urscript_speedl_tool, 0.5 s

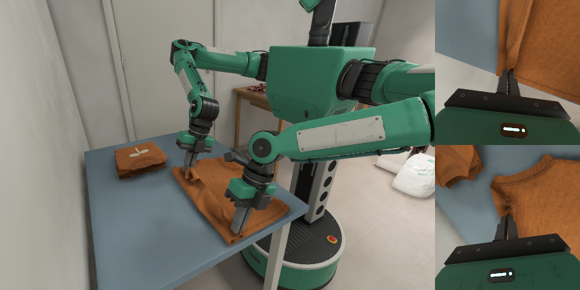R -99 389 611, -30 94 -18, 84 35 42, 4. L 50 403 375, -29 94 -19, 80 35 49, 3. Base. Camera 433, 0 44 90, 100 0 0

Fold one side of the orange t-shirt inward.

speedl(in_tool([-0.002, -0.028, 0.023, 0.12, -0.01, -0.04]), a=5) # right
rq_move(247) # right
speedl(in_tool([-0.001, -0.002, 0.006, 0.12, 0.00, 0.00]), a=5) # left
rq_move(247) # left
set_base([0.000, 0.000, 0.000])
